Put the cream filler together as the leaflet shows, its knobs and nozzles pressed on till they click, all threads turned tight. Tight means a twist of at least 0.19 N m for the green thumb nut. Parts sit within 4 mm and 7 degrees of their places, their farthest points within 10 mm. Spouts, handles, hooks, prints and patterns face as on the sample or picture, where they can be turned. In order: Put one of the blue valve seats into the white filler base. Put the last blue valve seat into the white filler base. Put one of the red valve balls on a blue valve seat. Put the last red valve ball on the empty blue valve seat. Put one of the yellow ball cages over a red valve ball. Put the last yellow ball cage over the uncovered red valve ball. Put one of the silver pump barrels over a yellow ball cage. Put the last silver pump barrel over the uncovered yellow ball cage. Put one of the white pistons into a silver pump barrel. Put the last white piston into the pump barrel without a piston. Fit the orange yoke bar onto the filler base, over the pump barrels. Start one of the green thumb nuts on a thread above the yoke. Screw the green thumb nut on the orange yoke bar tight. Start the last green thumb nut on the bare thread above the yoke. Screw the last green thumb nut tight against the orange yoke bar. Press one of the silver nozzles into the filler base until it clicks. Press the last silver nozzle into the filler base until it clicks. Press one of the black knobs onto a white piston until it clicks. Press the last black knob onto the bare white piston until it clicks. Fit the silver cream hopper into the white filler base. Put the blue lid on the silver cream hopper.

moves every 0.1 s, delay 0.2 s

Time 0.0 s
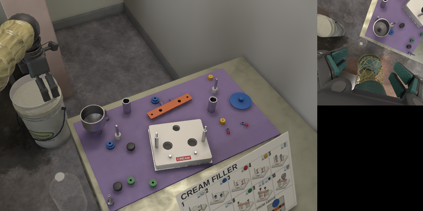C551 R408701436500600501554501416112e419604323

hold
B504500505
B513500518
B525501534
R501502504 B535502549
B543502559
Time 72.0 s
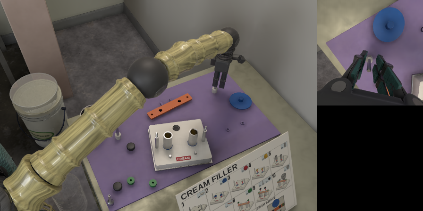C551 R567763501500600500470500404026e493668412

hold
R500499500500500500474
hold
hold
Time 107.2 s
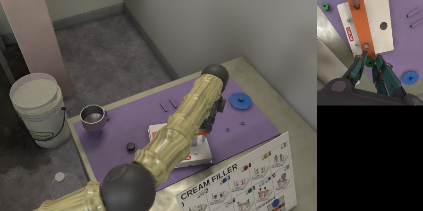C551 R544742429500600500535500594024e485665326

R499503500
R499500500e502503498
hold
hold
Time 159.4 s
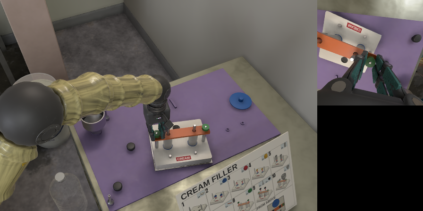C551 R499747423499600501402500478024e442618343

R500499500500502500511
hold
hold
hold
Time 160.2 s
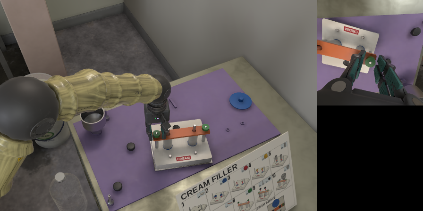C551 R499746423499600501401500487035e440618344

R481482476500500500503e484480477
R474490466e482478473
R470502460e483480473
R469512459499500500500e485484476
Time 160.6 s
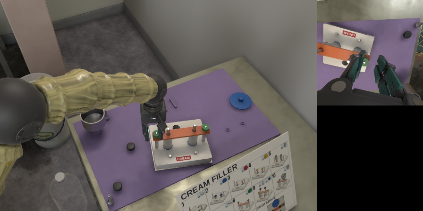C551 R495740417500600501401500487035e436612337

R469516459e487487479
R469518459e488488480
R469517459e488489482
R469518459e488490483
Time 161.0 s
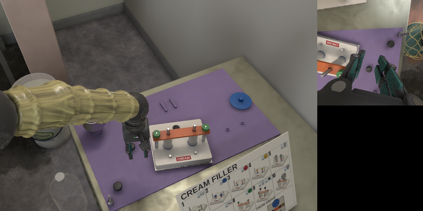C551 R481744399500600501401500486038e429604327

R469518459
R471518462
R474518467
R482515477
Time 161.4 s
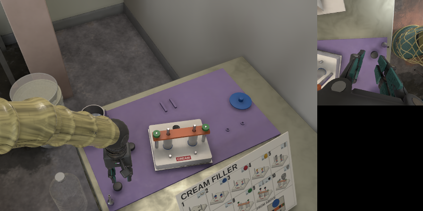C551 R468752381500600501401500486038e424600319

R490512487e503501499
R496507495e505502499
Re502501499
hold
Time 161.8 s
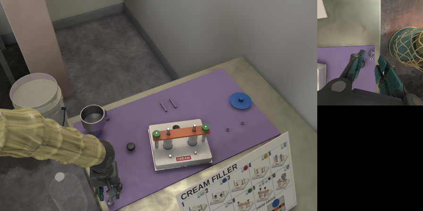C551 R460758371500600501401500486038e422599318

hold
R500505500500499500500
R500512500
R499522501
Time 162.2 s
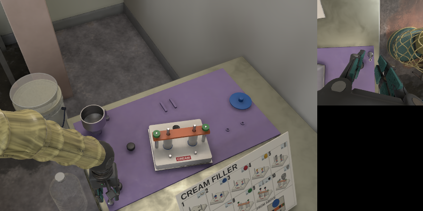C551 R459759371500600500401500486038e422599318

R499529501
R500528500
R500522500
R499515500
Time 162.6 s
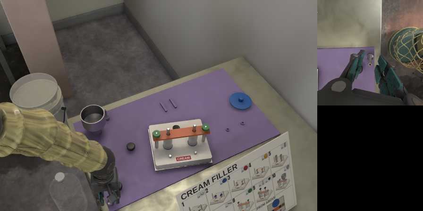C551 R459768371500600500401500486038e427603326

R499509500
R500504500
R500502500
hold
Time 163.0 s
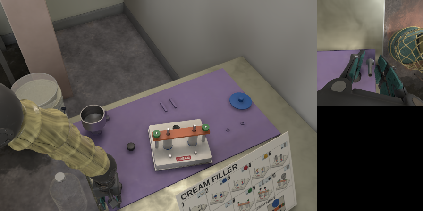C551 R459775371500600500401500486038e431607332

R500500500500500500462
hold
hold
hold
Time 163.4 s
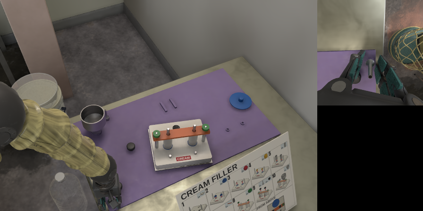C551 R459776371500600500401500486033e431607332

hold
hold
R500496501
R502489502
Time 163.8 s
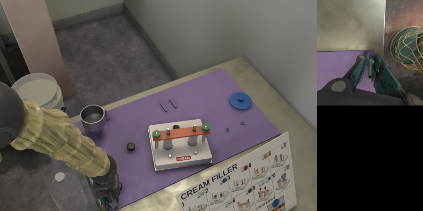C551 R460776371500600500401500486017e431607332

R508481505e497493483
R517474511
R528476517
R538483523
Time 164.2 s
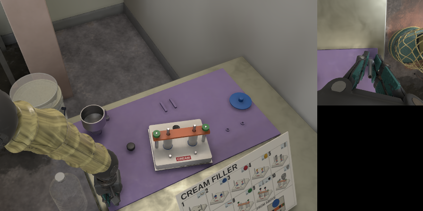C551 R462770372500600500401500486017e430605329

R543490526e520512500
R545493527500499500500e524515503
R545494527e523516506
R545494528e522517509
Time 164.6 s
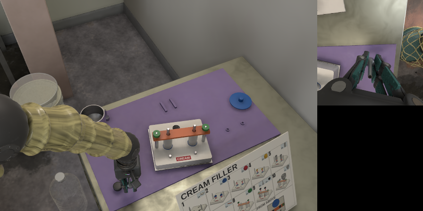C551 R479763382499600500401499486017e435607325

R545495527e521518510
R545495527e521519511
R545494527501499499500e521520512
R545494528e520521513
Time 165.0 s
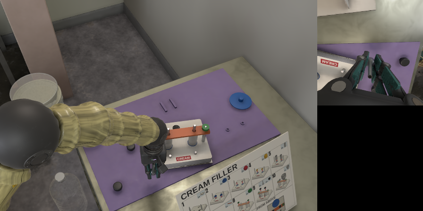C551 R499760394499600500401499485017e445615328

R545496528e521524515
R546497527e521526516
R544499526e520527517
R539503524500499499500e519529518
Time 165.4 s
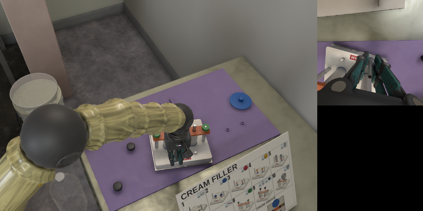C551 R519758405499600500401499484017e454625334

R530507520
R519508513
R509507506
R502504502
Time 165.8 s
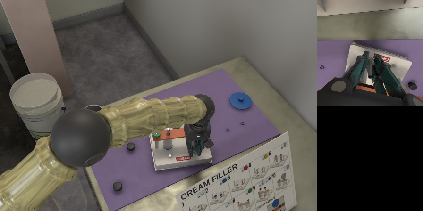C551 R534760415499600500401499483017e463637341

R499502500
hold
hold
hold
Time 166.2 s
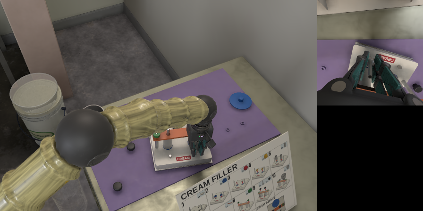C551 R536762415500600500401500483017e464640343

hold
hold
R499499500
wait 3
R499502501
R499505501
R499506500
R500506500
